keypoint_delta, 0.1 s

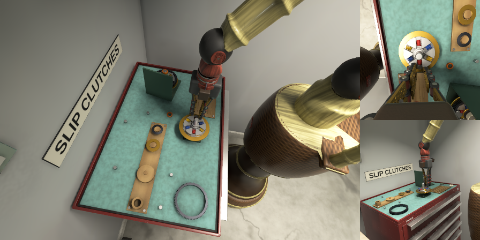R 106 528 359, 0 100 0, -99 0 17, 18. Camera 609, 7 85 52, 100 -8 0

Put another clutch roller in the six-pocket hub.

R499462496
